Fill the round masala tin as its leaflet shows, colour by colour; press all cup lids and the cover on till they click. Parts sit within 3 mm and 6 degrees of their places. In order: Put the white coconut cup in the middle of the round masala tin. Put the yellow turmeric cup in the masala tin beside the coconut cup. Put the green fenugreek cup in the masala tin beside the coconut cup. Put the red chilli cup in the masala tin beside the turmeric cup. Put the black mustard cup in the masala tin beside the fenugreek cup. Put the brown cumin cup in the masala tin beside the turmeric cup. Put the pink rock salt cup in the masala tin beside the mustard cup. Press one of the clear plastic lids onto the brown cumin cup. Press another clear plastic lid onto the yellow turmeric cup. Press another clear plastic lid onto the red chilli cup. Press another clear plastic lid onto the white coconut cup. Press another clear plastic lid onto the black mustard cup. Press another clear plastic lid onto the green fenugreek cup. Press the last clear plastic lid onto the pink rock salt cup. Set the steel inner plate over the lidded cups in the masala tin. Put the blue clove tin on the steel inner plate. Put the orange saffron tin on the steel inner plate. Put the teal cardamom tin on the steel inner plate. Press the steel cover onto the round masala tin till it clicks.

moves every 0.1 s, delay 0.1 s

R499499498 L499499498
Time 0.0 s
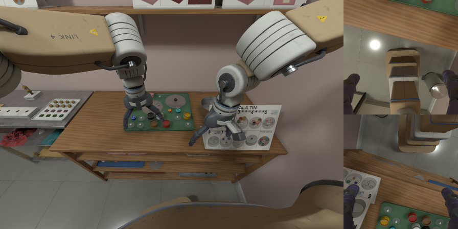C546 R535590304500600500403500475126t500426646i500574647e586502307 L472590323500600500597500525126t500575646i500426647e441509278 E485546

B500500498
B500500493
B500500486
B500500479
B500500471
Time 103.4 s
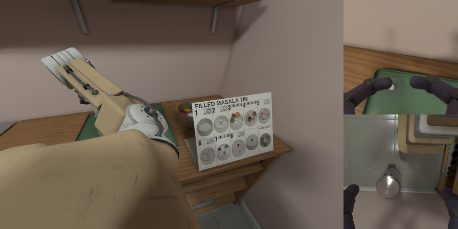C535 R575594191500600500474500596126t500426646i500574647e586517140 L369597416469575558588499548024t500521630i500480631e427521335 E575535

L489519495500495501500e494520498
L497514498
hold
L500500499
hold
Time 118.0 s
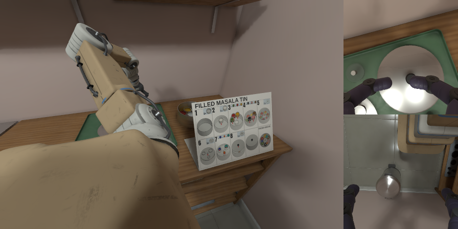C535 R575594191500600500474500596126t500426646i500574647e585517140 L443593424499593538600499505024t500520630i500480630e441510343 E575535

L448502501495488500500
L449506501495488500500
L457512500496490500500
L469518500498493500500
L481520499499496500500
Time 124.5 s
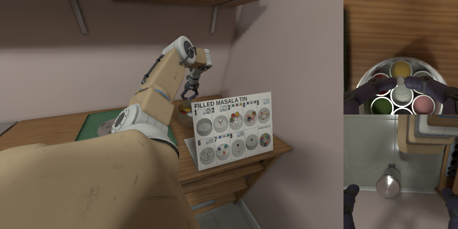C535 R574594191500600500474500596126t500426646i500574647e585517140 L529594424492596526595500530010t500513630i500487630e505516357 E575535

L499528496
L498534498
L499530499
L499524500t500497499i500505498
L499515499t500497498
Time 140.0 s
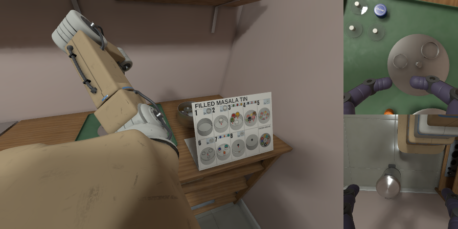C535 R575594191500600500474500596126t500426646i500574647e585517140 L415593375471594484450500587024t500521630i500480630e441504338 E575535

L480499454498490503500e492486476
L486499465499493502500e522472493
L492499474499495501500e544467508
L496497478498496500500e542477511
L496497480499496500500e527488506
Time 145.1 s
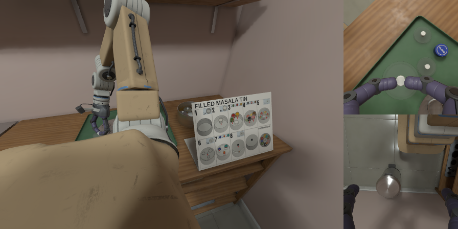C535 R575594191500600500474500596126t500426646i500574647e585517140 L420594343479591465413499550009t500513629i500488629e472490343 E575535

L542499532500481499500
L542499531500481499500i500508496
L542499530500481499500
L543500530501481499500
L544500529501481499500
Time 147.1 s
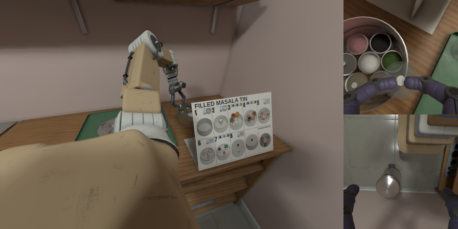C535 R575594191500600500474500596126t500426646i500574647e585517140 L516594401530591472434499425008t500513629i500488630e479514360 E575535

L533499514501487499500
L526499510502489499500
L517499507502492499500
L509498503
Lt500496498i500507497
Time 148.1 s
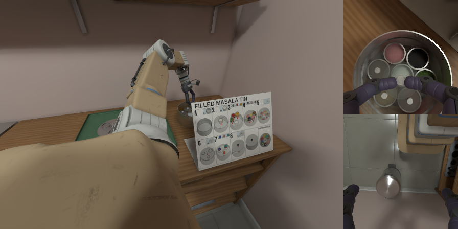C535 R575594191500600500474500596126t500426646i500574647e585517140 L534594409536591481453500412009t500513630i500487630e488519362 E575535

L499498497
hold
hold
hold
L499507498
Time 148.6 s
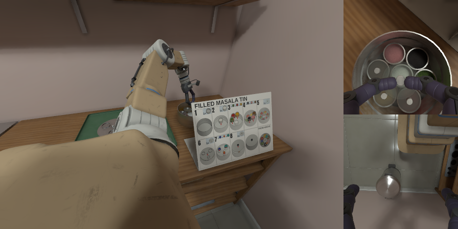C535 R575594191500600500474500596126t500426646i500574647e585517140 L534594409536591481453500412009t500513630i500487630e488519362 E575535

L499517498
L499527498
L499533498500500500500
L499530498i500504498
L499523499i500505498
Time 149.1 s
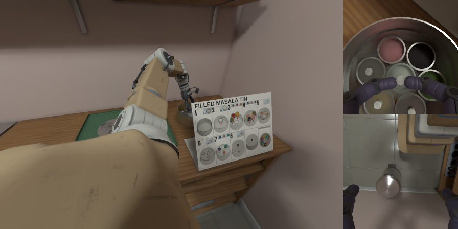C535 R575594191500600500474500596126t500426646i500574647e585517140 L534608409536591481453500412009t500513630i500487630e488525364 E575535

L499514499t500497498i500506497
L499509498t500498499i500504499
L499508497
L500509497
L500512497i500504499
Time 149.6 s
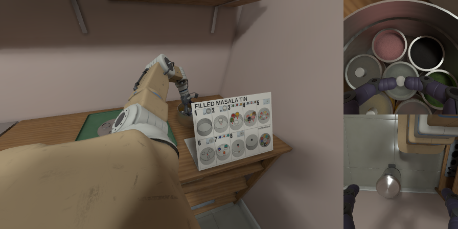C535 R575594191500600500474500597126t500426646i500574647e585517140 L534614409536591481453501412009t500513628i500487629e489530366 E575535

L501515497t500497500i500505499
L501515497i500506500
L500513497i500507500
L499508498t500496502
L498503499i500508500
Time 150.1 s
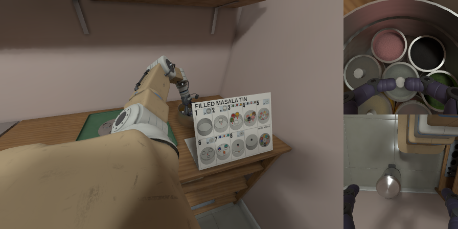C535 R575595192500600500474500596126t500426646i500574647e586517142 L535615410536591482453501412010t500513626i500486627e490532367 E575535

L498501499
L498500498t500495500
L498500498
hold
hold
Lt500496499i500506498
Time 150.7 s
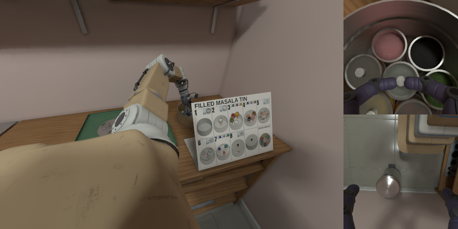C535 R575594191500600500474500596126t500426646i500574647e585517140 L534614409536591481453500412009t500513629i500487629e489531365 E575535

Lt500499499i500502499
Lt500501500i500499500
Lt500504500i500497500
Lt500506501i500494501
Lt500507502i500493502
Lt500508503i500492503
Lt500507503i500492503
Lt500507503i500492503
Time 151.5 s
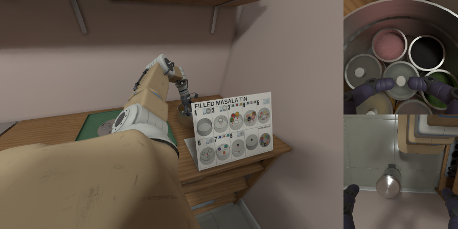C535 R575594191500600500474500596126t500426646i500574647e585517140 L534615409536591481453500412018t500518628i500483629e488531365 E575535

Lt500506503i500492503
L498498498t500506504
L498488498i500494504
L499474497
L497458497500501500500t500496499i500502499
L491450495500503500500t500492497i500508496
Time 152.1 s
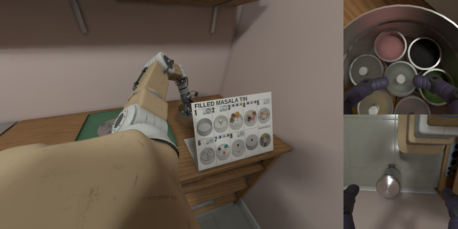C535 R575594191500600500474500596126t500426646i500574647e585517140 L534610409536591481453500412033t500525632i500475633e488527364 E575535

L475460491500507501500t500496498i500504498
L459476486500513502500t500497498i500505498e483476492
L449488484501516502500t500497498i500505497
L446494482501517502500t500496498i500506497
L447498481500517502500t500502502i500498502
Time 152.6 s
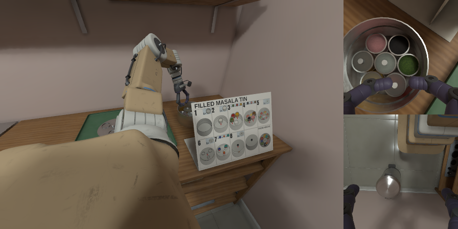C535 R574594191500600500474500596126t500426646i500574647e585517140 L519594405532592477440501420019t500518629i500482629e479514360 E575535

L446498480500518502500t500504502i500496503
L446498479500518502500
L446498479501518502500
L447498478501518502500
L448498478501517502500
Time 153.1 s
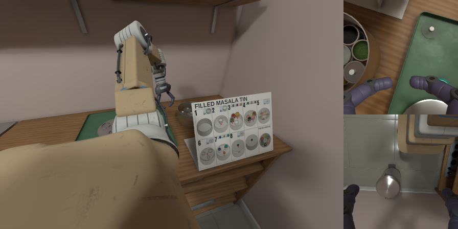C535 R575594191500600500474500597126t500426646i500574647e585517140 L491594395522593470418501443023t500521630i500481630e469506355 E575535

L448498477501517502500
L448498476501518502500
L449498476501518501500
L449498475501517501500
L449498474501517501500e502489491
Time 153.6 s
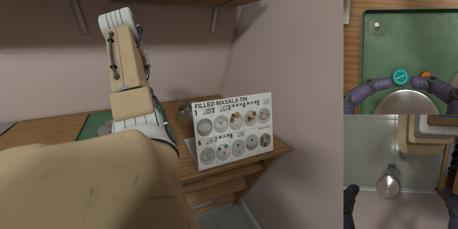C535 R575594191500600500474500597126t500426646i500574647e585517140 L464594384511594468404501471024t500521630i500480630e464499348 E575535

L450498474501517501500
L451498474501517501500
L451498473502517501500
L451498472502516501500
L452498472501516501500
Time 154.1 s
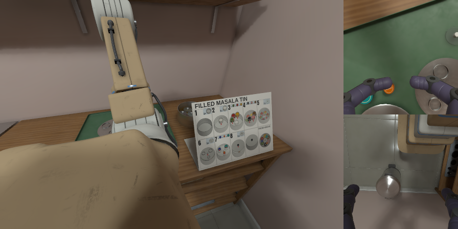C535 R575594191500600500474500596126t500426646i500574647e585517140 L437594370500595469400501503024t500521630i500480630e463494343 E575535

L452498471501517501500
L452499471502517501500
L454502470502516500500
L455505470501516500500
L463512475501513501500
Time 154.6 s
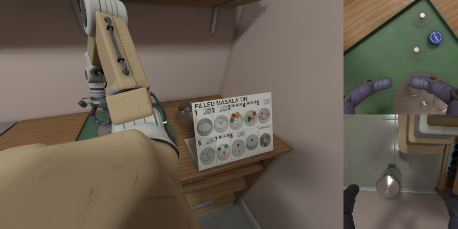C535 R575594191500600500474500596126t500426646i500574647e585517140 L411594355491596473405501532024t500521630i500480630e457493340 E575535

L472519481501510501500
L484521489500506501500
L492517495
L497510498
hold
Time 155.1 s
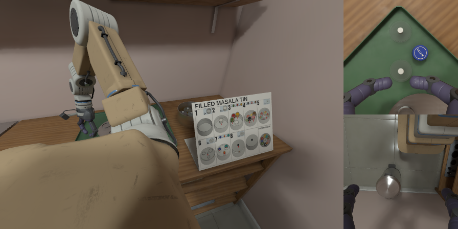C535 R575594191500600500474500596126t500426646i500574647e586517140 L399603347487596475411500546024t500521630i500480630e450499341 E575535

hold
L500499499
hold
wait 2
L500500499
hold
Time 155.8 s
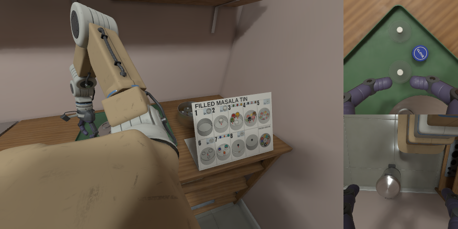C535 R575594191500600500474500597126t500426646i500574647e586517140 L399604347487596475411500546024t500521630i500480630e450499341 E575535

hold
hold
L500508499
L501519499
L500529499
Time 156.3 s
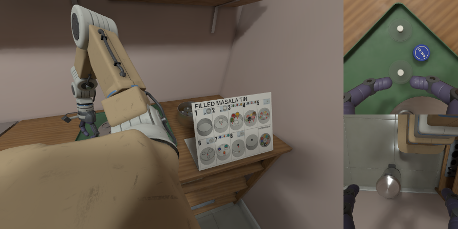C535 R575594191500600500474500596126t500426646i500574647e585517140 L399607347487596475411500546024t500521630i500480630e449500342 E575535

L500533499
L500529498501501500500
L500521499t500498500i500501500
L500512499t500496499i500504499
L499506499500500500500t500499500i500501500
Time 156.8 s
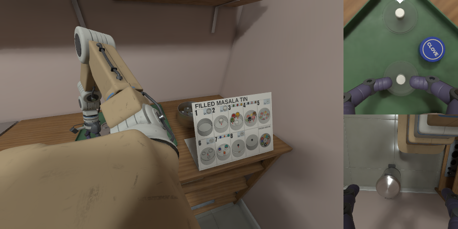C535 R575594191500600500474500596126t500426646i500574647e586517140 L400622347487596476412500547022t500520630i500481630e444510345 E575535

L499502499t500498499i500503499
Lt500497499i500505498
Lt500495498i500507497
hold
Lt500496499i500505498
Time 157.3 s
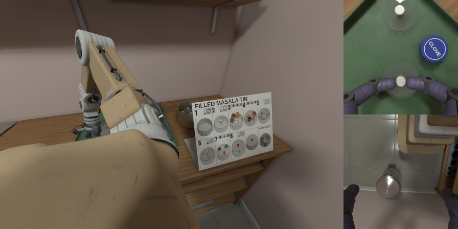C535 R575594191500600500474500597126t500426646i500574647e586517140 L399623347487596476412500547011t500515628i500487628e443511346 E575535

Lt500499500i500502500
Lt500500501i500500501
Lt500499501i500501501
hold
Li500502500
Lt500498500i500503499
L500497499t500497499i500504498
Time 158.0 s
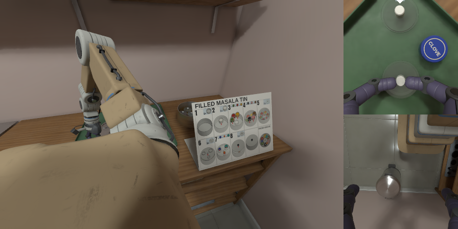C535 R575594191500600500474500597126t500426646i500574647e586517140 L399623347487596476412500547010t500514629i500487629e443511346 E575535

L500487499i500505498
L499473498i500504498
L499458498t500499499i500502499
L501449501500499500500i500503499
L506450511500498500500t500498499
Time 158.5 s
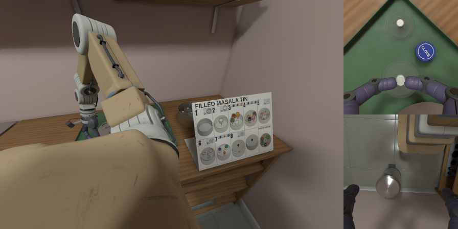C535 R575594191500600500474500596126t500426646i500574647e586517140 L400610347487596476412499547010t500514629i500487629e447504343 E575535

L512456522500496499500i500504498
L519471534500494499500t500497499i500505498
L526487541500492499500t500496498i500506497
L531495543500491499500
L533498541500492499500i500506497
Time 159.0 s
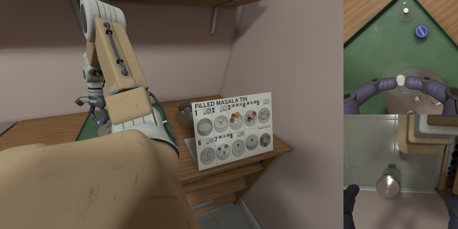C535 R575594191500600500474500596126t500426646i500574647e586517140 L410594364489596475407499538009t500513629i500488629e456496342 E575535

L536499539500492499500t500495498i500507497
L539499537500492499500
L541499534500492500500
L543499532501492500500
L545499530501492499500
